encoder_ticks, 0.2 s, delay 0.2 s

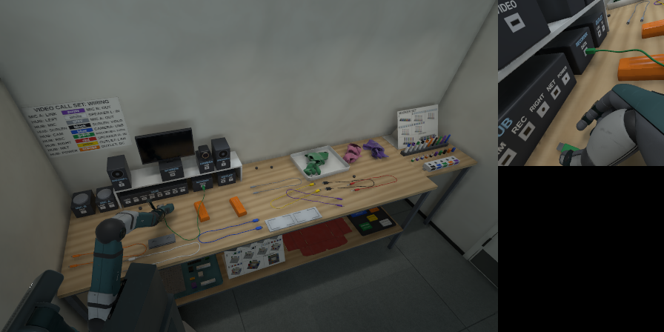R joints 93 31 110 -15 80, 62 -655 50, 56 -62 -55, -82 -53 -24, 21, tips 15 23 125, 14 74 126, 6 44 74. Torso joints 475. Base. Camera -472 351 1282, 3 -75 -66, -100 -7 3
3106,2398,3298,1879,2959,21,15,23,125,14,74,126,6,44,74,475,0,0,2048

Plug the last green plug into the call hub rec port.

3111,2345,3274,2015,2960,19,16,22,124,15,70,125,6,44,74,475,0,0,2048
